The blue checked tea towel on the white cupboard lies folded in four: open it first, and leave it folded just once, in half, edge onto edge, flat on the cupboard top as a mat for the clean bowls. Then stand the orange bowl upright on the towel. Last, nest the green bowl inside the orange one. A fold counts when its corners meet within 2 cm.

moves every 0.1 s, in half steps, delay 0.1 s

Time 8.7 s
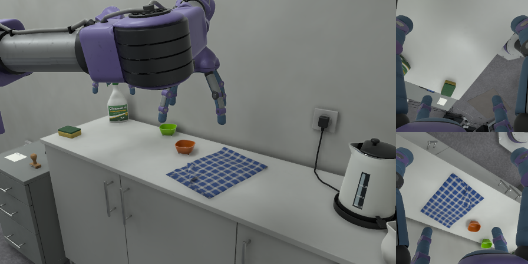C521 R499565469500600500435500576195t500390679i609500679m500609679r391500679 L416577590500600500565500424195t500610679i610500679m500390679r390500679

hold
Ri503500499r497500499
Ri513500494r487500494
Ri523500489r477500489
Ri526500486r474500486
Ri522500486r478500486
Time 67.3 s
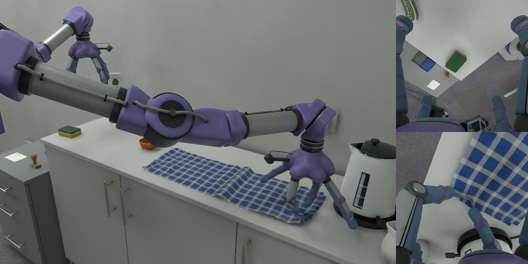C521 R578631448500600500582500557041t500469679i646500658m500531679r354500657 L374577615500600500582500443195t500610679i610500679m500390679r390500679

R505522497501524498500
R503530499501514498500
R501534498501504496500
R501532503502500494500
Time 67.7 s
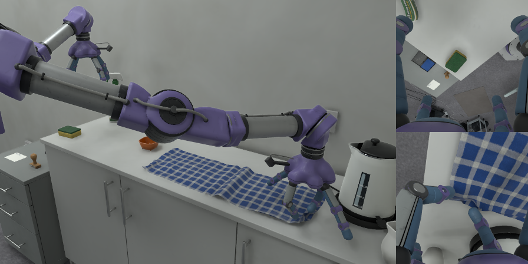C521 R578637448502600501587498549041t500469679i646500658m500531679r354500657 L374578615500600500582500443195t500610679i610500679m500390679r390500679

R500534500
R500526500499500496500
hold
hold
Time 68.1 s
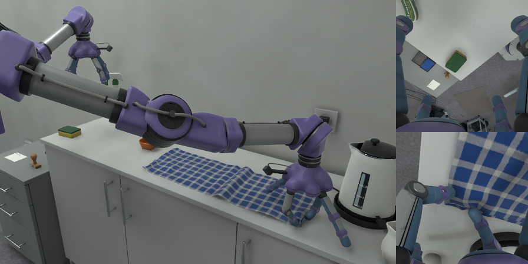C521 R578641448504600500587496549040t500471678i646500658m500531679r354500657 L374577615500600500582500443195t500610679i610500679m500390679r390500679

hold
hold
R501504503502496501500t500491501m500506500
R503504505500492500500t500490501m500507500
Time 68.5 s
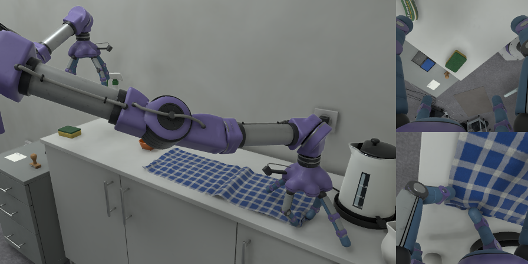C521 R578641448504600501587496550042t500470678i646500658m500531679r354500657 L374577615500600500582500443195t500610679i610500679m500390679r390500679

R505504506500490500500t500489502m500506500
R503504505500490500500t500491502
R503504505500490500500
R503504505501492498500t500494502
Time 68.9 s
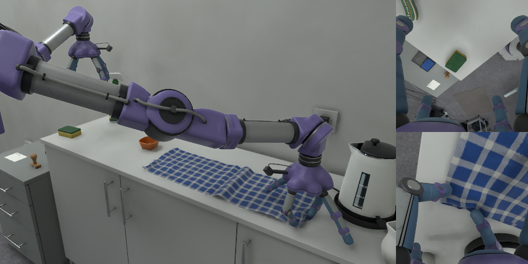C521 R579641449503600501583497556055t500462678i646500658m500537679r354500657 L374577615500600500582500443195t500610679i610500679m500390679r390500679

R501504503501494498500
Rt500501500i499500500m500496499r501500501
Rt500505498i496500504m500492497r505500504
Rt500508497i492500506m500488495r508500506
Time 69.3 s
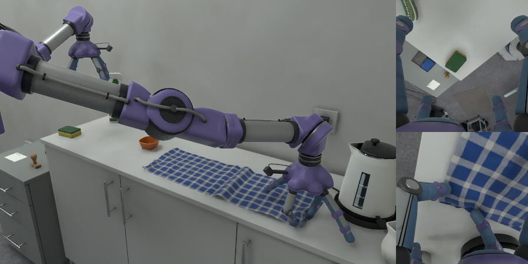C521 R579641450504600501581496558049t500463677i644500659m500532677r357500660 L374577615500600500582500443195t500610679i610500679m500390679r390500679

Rm500491497r508500506
Ri490500508r508500506
Rt500502500i494500504r508500506
Ri497500502m500499500r508500505
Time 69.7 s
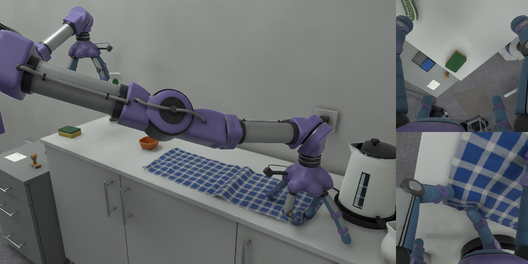C521 R579642450504600501581496558037t500468676i631500670m500526675r365500666 L374577615500600500582500443195t500610679i610500679m500390679r390500679

Rt500502500i499500501m500499500r508500505
Rm500498500r508500505
Rt500499501m500502501r507500504
R500492500t500498502i504500497m500503502r505500503
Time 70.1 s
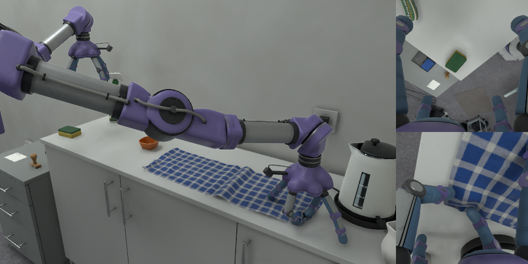C521 R579641450504600501581496558036t500469676i630500671m500525675r375500672 L374577615500600500582500443195t500610679i610500679m500390679r390500679

R500486500i505500496m500504502r499500500
Rt500498501i507500495m500504502r494500497
R500496500i505500496r491500495
Rm500502501r491500494
